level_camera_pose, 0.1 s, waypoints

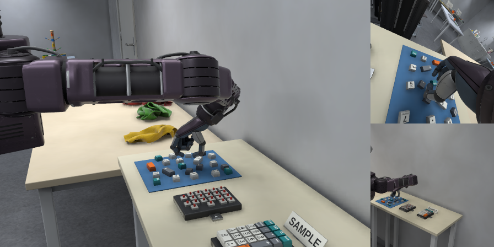R -6 382 954, 0 100 0, -97 0 23, 11, tips 14 22 91, 15 56 92, 5 36 62, -9 34 56, -18 32 50. Base. Camera 428, -1 29 96, 100 4 0
R499595488500600500403500523011t500500500i500500500m500500500r500500500l500500500 B500500500

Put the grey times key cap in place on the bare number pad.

R499601489500600500403500523012 B501499500
